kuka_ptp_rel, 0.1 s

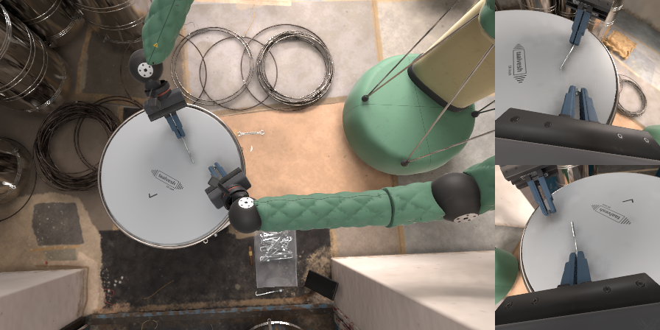R joints 48 66 -75 75 -42 49 -93, 779 -536 586, 29 71 -64, 92 -38 0, 2. L joints 43 -11 -48 54 70 -67 112, 787 -384 594, -17 -75 -64, -97 22 0, 9. Torso joints 572. Camera 827 -228 1534, -12 -10 -99, -68 74 1

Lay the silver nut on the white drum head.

R: PTP_REL {A1 -0.16, A2 -0.05, A3 0.04, A4 -0.08, A5 0.07, A6 -0.04, A7 -0.17}
R: GRIP(0.0)
L: PTP_REL {A1 -0.07, A2 -0.09, A3 0.02, A4 -0.26, A5 -0.02, A6 0.12, A7 -0.23}
L: GRIP(6.5)
